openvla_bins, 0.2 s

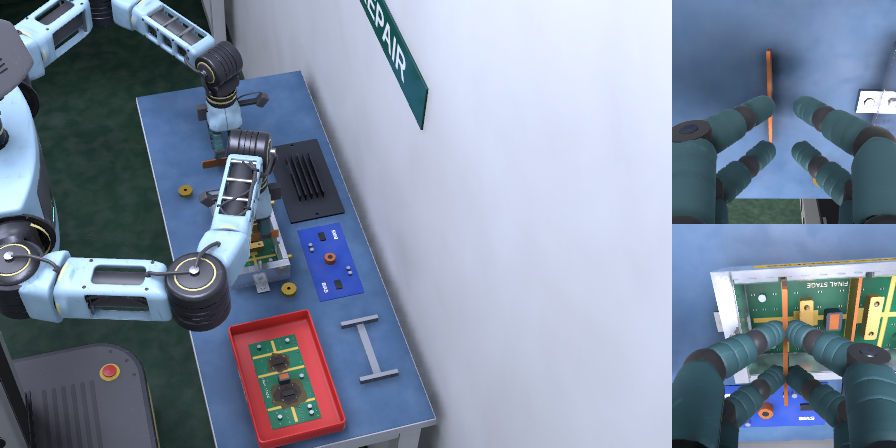R -154 17 1888, -4 64 76, -23 -75 62, 0, tips 19 -6 130, 19 8 130, -19 8 130, -19 -6 131. L -223 -154 2060, -3 65 76, 28 74 -61, 11, tips 19 14 131, 19 -14 131, -19 -14 131, -19 14 131. Base. Camera 2349, 3 -64 -77

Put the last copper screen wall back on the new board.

128 131 133 128 127 126 0 128 128 128 128 128 128 128 128 128 128 128 128 127 130 135 128 128 128 25 128 128 128 128 128 128 128 128 128 128 128 128 128 128 128
